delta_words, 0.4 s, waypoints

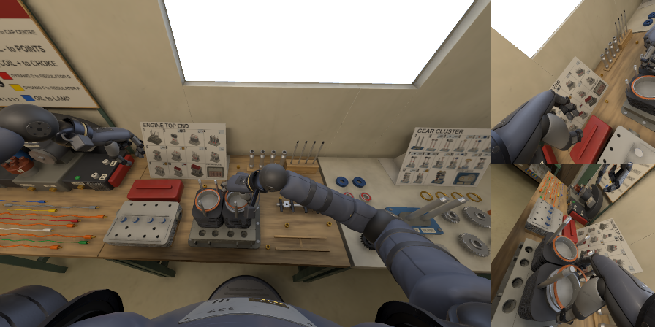R -29 536 292, 0 100 7, -90 -3 44, 88, tips 15 -5 125, 24 98 125, 6 97 125, -10 41 62, -22 40 56. L -359 387 353, 0 100 0, -44 0 -90, 24, tips 15 -27 124, 24 -67 125, 6 -67 125, -10 -40 66, -22 -39 59. Base. Head 2 49. Camera 740, 0 76 65, 100 0 0

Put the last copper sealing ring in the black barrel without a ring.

R down 8 near 2 tipaway 2 tipright 2 close 15t501504501i500497501m500500500r500500500l500500500 L right 0t500500500i500500500m500501500r500500500l500500500
